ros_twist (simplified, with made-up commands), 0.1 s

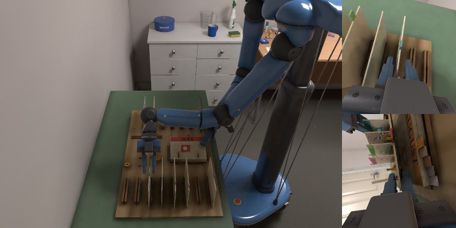R 354 221 60, 50 83 -26, 1 -31 -95, 15. L 600 424 116, 0 71 -70, 100 0 0, 26. Base. Camera 525 1143 973, -1 -79 -62, -100 2 0

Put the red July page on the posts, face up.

right_twist: {linear: {x: -0.097, y: -0.044, z: 0.001}, angular: {x: 0.02, y: -0.03, z: 0.24}}
right_gripper: {position: 0.015}
left_twist: {linear: {x: -0.002, y: -0.063, z: -0.082}, angular: {x: 0.00, y: 0.00, z: 0.00}}
left_gripper: {position: 0.017}
cmd_vel: {linear: {x: 0.000, y: 0.000}, angular: {z: 0.00}}
